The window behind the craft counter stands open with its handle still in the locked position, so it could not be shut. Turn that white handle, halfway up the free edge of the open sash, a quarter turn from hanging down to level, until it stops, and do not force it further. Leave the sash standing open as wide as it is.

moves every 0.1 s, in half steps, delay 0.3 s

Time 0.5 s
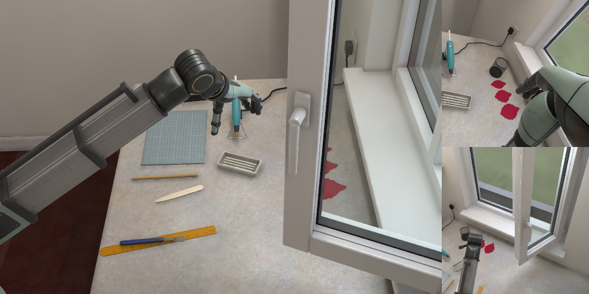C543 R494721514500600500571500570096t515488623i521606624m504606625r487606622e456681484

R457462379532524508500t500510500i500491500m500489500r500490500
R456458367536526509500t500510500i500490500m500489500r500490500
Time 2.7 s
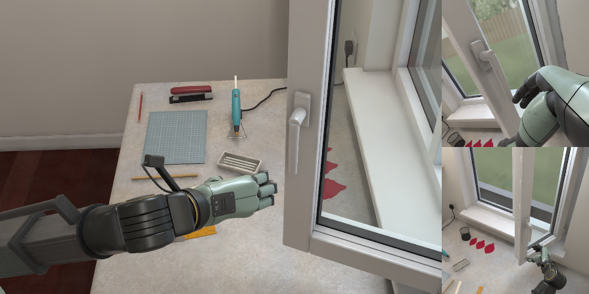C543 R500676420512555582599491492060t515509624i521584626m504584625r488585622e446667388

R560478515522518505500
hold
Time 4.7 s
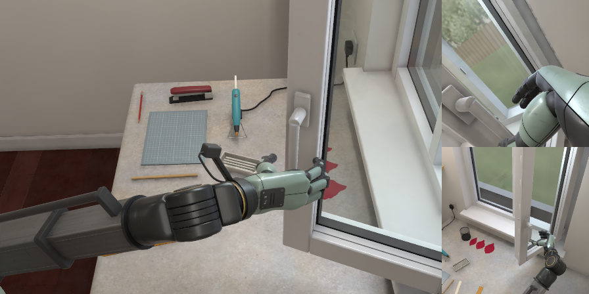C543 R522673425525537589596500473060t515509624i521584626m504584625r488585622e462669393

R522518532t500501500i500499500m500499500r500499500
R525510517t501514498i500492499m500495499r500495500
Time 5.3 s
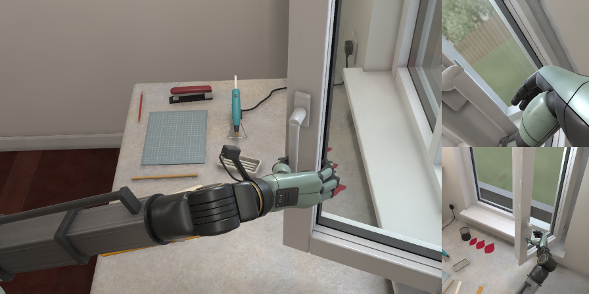C543 R529683435526537589596500472050t515513624i521578625m504579625r488579622e467678402

R544490480489500478500t500510500
R548484477484500469500t499518500
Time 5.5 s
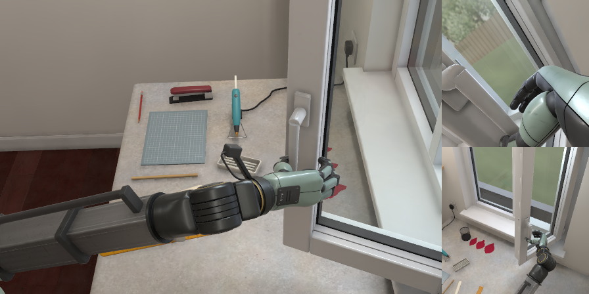C543 R529683436526537589596499472045t515513624i521571624m504575624r488577622e468678402

R554480474482500461500t500523500
R558474471480500456500t500527500
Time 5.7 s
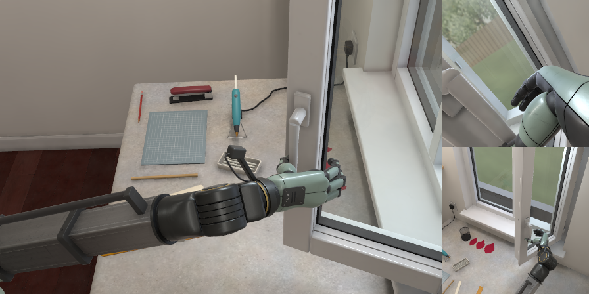C543 R532683435528538588596496472063t515500624i521578625m504579625r488579622e469679401

R557468473476500454500t500530499
R554462474476500451500t500533498
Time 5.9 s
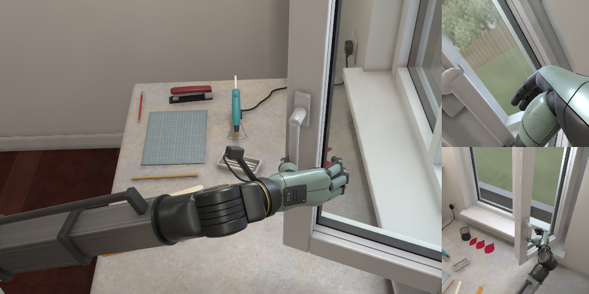C543 R533681434531539587595488472067t515497624i521579625m504579625r488580622e470679401

R551458475476500451500t500536498
R547456475477500452500t501537497
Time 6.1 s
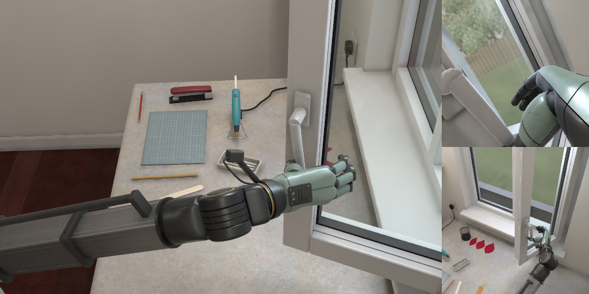C543 R536680433535540585593475473066t515498624i521579625m504579625r488580622e472681400

R543452477477500452500t501538496
R540448480477500452500t501539496
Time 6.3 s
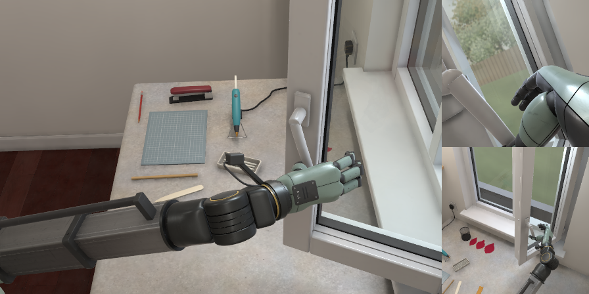C543 R539678431541540582589462475065t515499624i521579625m504579625r488580622e473681400

R535444480476500451500t501539496
R532442483476500451500t501539495
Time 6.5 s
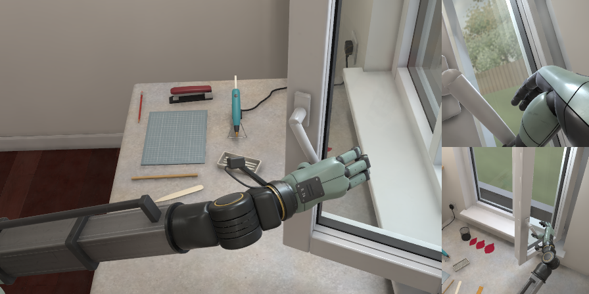C543 R542675430546540579583449478063t515501624i521579625m504579625r488580622e475682399

R526440484476500451500t501540495
R523438487477500450500t500539495
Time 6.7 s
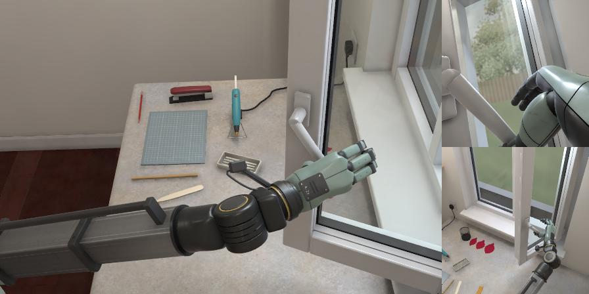C543 R544672429551538577575437481061t515503624i521579625m504579625r488580622e477682398

R517436489477498450500
R514434491477498450500
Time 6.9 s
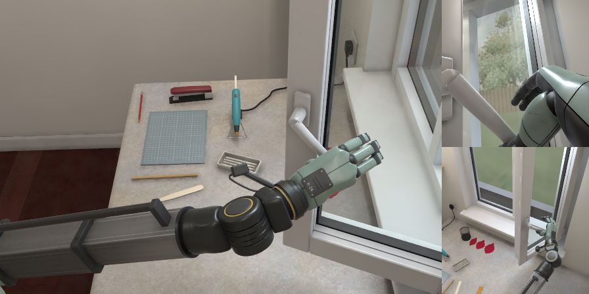C543 R546669428556536575567427485060t515504624i521579625m504579625r488580622e479682397

R508434493476500451500
R505432496476500451500t499537496
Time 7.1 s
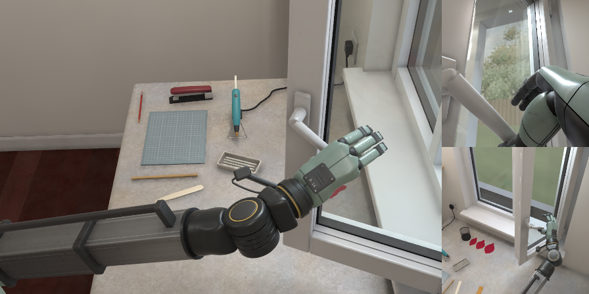C543 R547665427561533572556418490059t515505624i521579625m504579625r488580622e481682397

R498432499476500451500t498537496
R496436500478498455500
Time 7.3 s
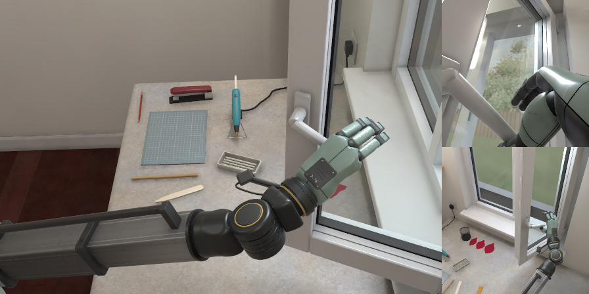C543 R548661427565529571545411496059t516506624i521579625m504579625r488580622e483682396

R495442502482498461500t497536495
R495452502484498469500t496536495
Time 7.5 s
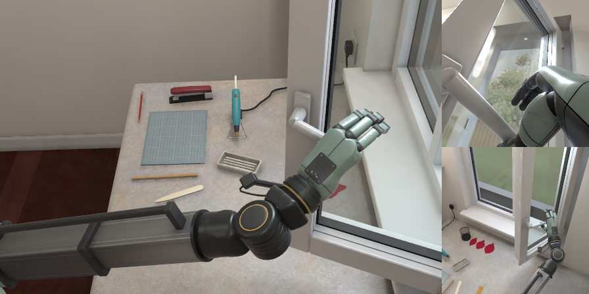C543 R548658427568525569533406501058t516506624i521579625m504579625r488580622e484681395

R495458502489498478500
hold
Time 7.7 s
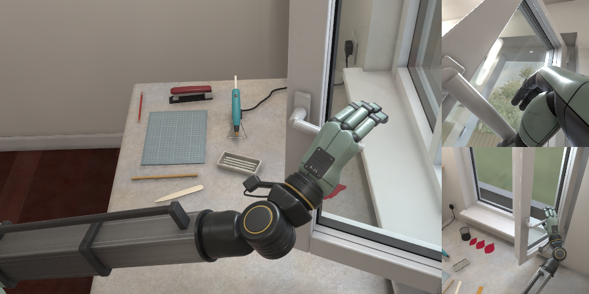C543 R548654427571520567521403507057t516507624i521579625m504579625r488580622e486680394

R497472501496500491500t495536495
hold
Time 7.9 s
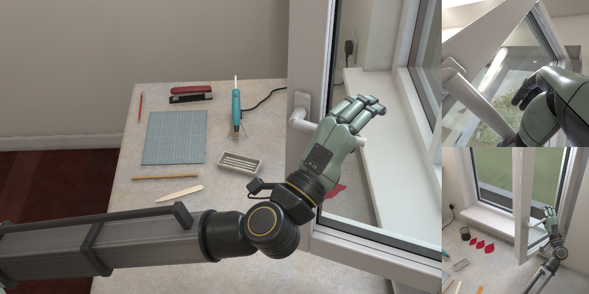C543 R548651427573517567512401511057t517507624i521579625m504579625r488580622e487679393

Rt494536495
hold
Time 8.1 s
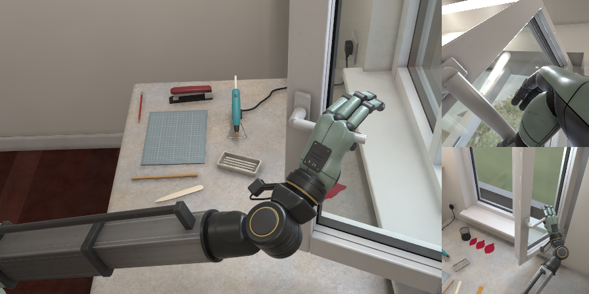C543 R547650427573515566508401513057t516507624i521579625m504579625r488580622e488679393

Rt493536495
hold
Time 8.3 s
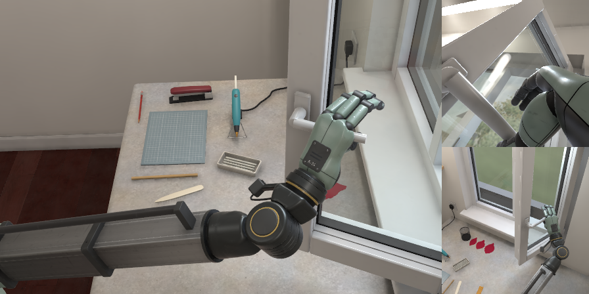C543 R547650427574514566507401514057t516507624i521579625m504579625r488580622e488679393

Rt493536495
Rt492536495
Rt492532496i500504500m500504500r500504500
Rt491529497i500508500m500508500r500508500
R501480498t491526498i500510500m500510500r500511500
R501486498t490522500i500511500m500511500r500511500
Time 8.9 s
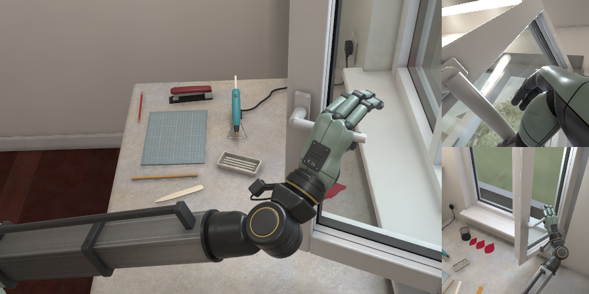C543 R547650427574514566506401514058t516506624i521579625m504579625r488580622e488679393

R501494498t490518501i500511500m500511500r500511500
R501504498497498501500t489514502i500510500m500510500r500510500
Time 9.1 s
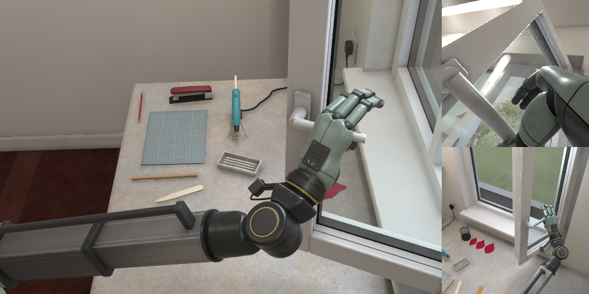C543 R547650427574514566506401513062t516506624i521583626m504583625r488584622e488679393

R503514499t491513501
R503522499t495511501
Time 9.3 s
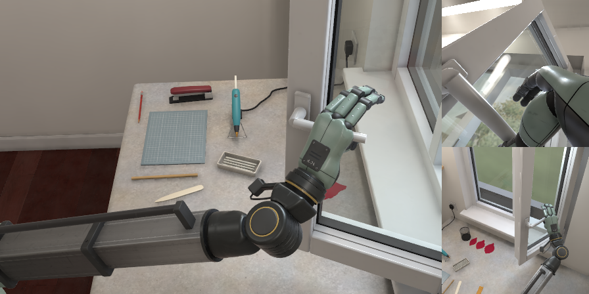C543 R547650427574514566506401513072t515504625i521590626m504590625r488591622e488679393

R500528500t498507501
R493528492500500500500t500501500
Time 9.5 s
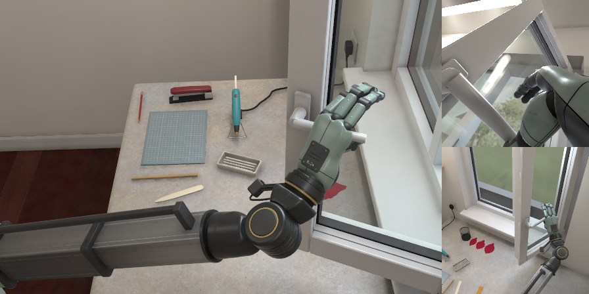C543 R547650427574514566506401513079t510503626i521598626m504597625r488598622e488680393

R484526483t504492500
R467516463t508485498
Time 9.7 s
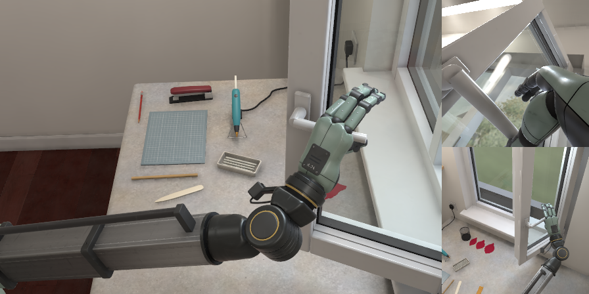C543 R547652427573514566507401514076t506509626i521600626m504600625r488601622e488681393

R449508442t508485498
R430502421t505490498
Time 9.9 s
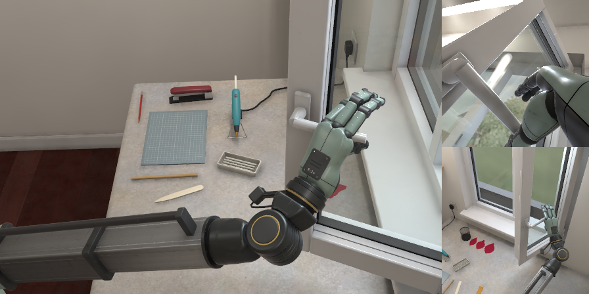C543 R547654427573514566507401514074t506511627i521600626m504600625r488601622e488683392

R415500404
R414498401
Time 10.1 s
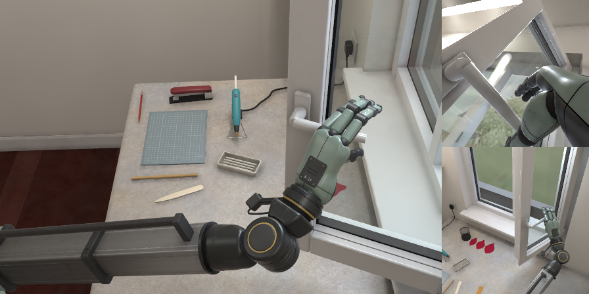C543 R545656424573514566507401514081t510504626i521600626m504600625r488601622e486685391

R421498409
R440498433
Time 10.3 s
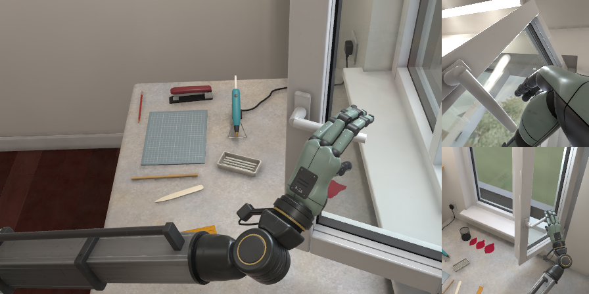C543 R541657419574514566507401514090t514495625i521600626m504600625r488601622e482685386

R464498461
hold
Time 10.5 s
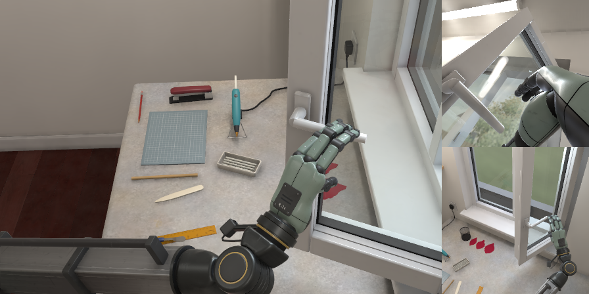C543 R534657411574514566507401514091t514494624i521600626m504600625r488601622e475686379

hold
hold
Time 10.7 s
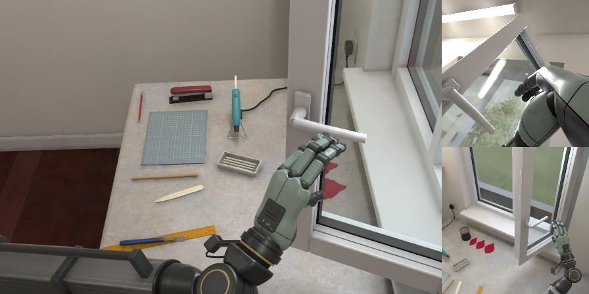C543 R528657404574514566507401514091t514494624i521600626m504600625r488601622e470686373

hold
hold
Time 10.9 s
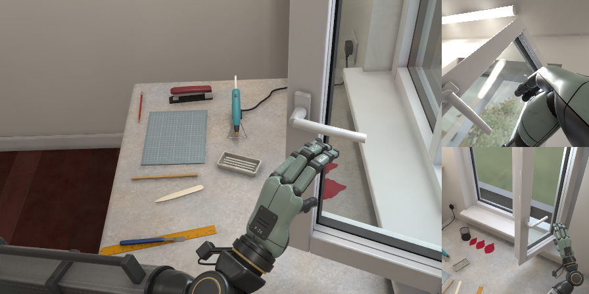C543 R526657402573514566507401514091t514494624i521600626m504600625r488601622e469686371

hold
hold
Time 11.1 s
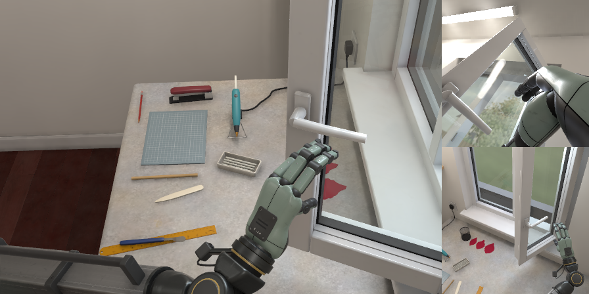C543 R526657402573514566507401514091t514494624i521600626m504600625r488601622e468686371

R501498503
hold
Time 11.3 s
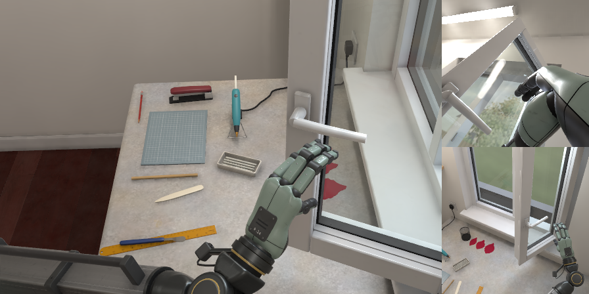C543 R526657401573514566507401514091t514494624i521600626m504600625r488601622e468686371

hold
hold
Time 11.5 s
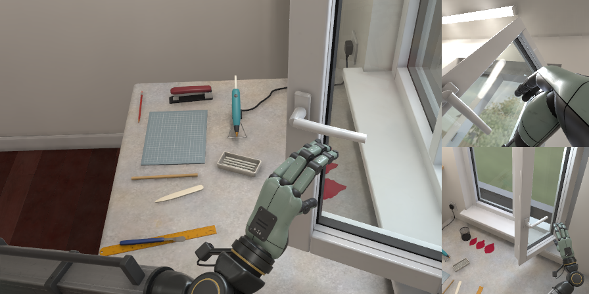C543 R526657401573514566507401514091t514494624i521600626m504600625r488601622e468686371

hold
hold
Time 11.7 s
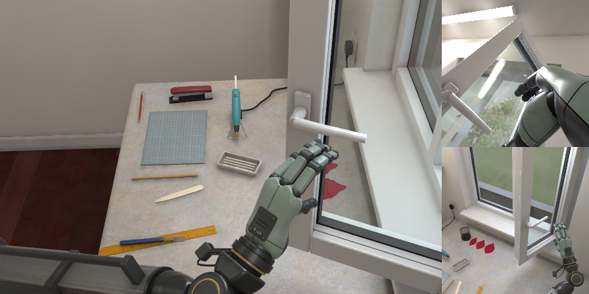C543 R526657401573514566507401514091t514494624i521600626m504600625r488601622e468686371

hold
hold
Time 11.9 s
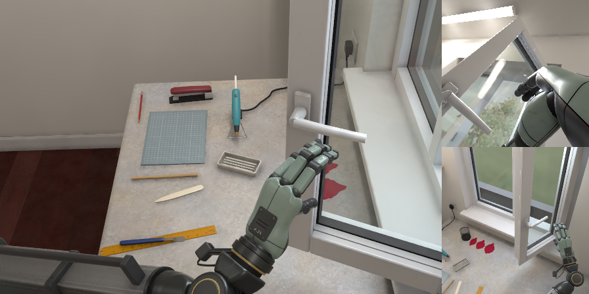C543 R526657401573514566507401514091t514494624i521600626m504600625r488601622e468686371

hold
hold
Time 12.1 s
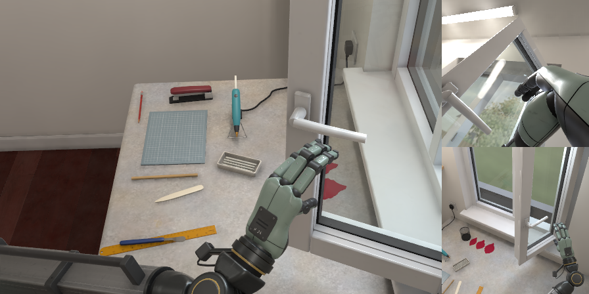C543 R526657401573514566507401514091t514494624i521600626m504600625r488601622e468686371

hold
hold
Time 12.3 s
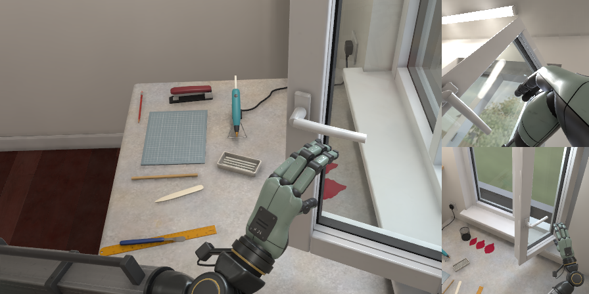C543 R526657401573514566507401514091t514494624i521600626m504600625r488601622e468686371

done
